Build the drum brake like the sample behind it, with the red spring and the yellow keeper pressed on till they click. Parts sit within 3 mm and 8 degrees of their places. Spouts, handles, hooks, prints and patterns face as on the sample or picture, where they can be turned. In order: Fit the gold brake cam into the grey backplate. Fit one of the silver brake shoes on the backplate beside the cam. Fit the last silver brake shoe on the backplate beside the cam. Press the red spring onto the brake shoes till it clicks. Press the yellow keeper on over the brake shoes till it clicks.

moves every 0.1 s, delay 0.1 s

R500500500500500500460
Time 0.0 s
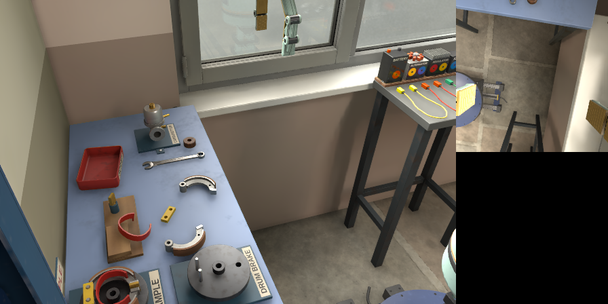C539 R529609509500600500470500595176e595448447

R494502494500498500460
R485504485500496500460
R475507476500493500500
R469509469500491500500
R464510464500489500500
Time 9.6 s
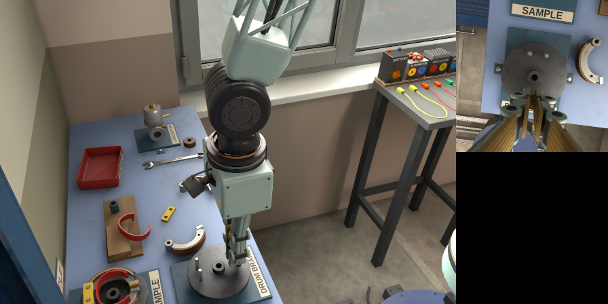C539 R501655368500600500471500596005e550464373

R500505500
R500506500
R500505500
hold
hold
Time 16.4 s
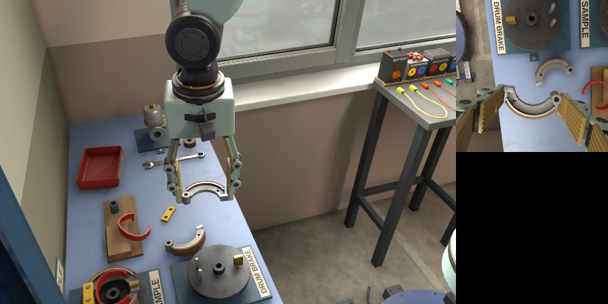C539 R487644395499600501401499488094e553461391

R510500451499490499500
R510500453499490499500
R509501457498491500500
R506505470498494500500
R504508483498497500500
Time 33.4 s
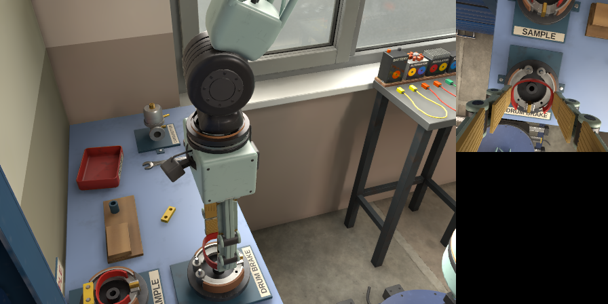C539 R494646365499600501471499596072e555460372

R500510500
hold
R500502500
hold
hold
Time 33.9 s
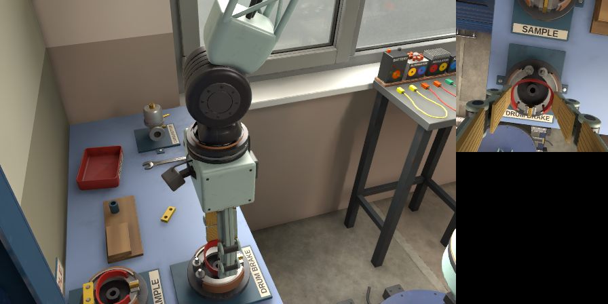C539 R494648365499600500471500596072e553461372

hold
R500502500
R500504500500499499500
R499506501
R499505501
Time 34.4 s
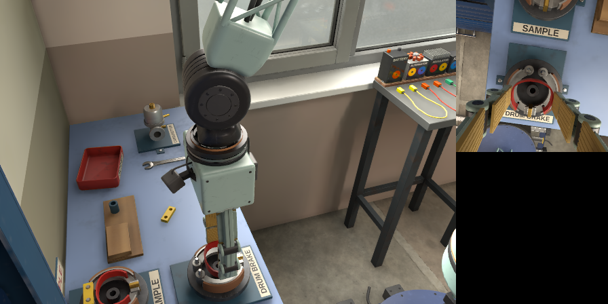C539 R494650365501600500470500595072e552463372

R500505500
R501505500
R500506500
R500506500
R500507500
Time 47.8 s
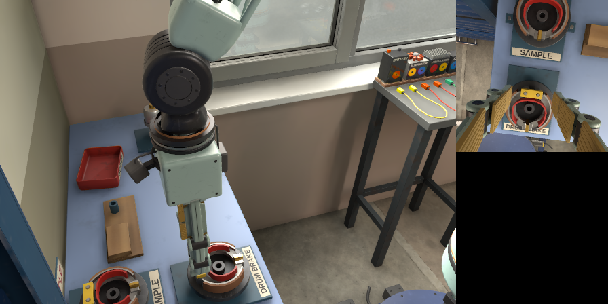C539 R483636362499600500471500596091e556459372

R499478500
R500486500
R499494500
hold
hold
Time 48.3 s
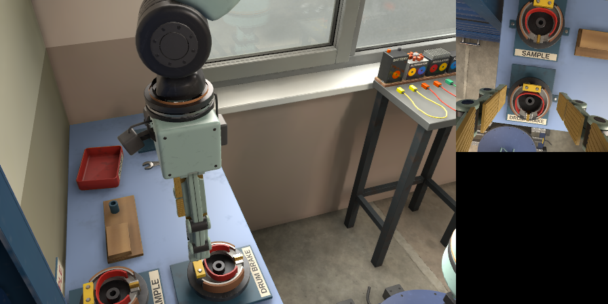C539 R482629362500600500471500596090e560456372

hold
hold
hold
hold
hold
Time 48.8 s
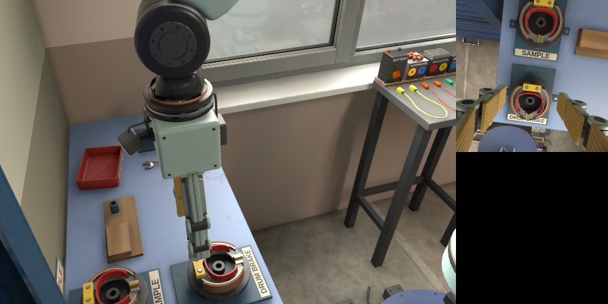C539 R482629362500600500471500596090e560456372

hold
hold
hold
hold
hold
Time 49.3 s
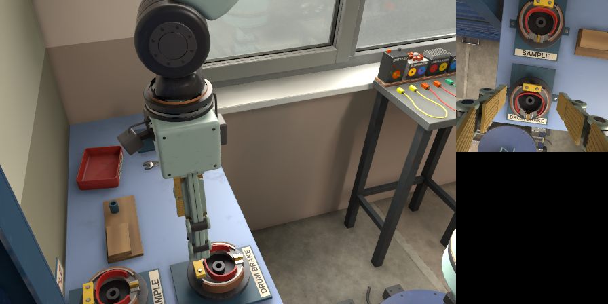C539 R482629362500600500471500596090e560456372

done
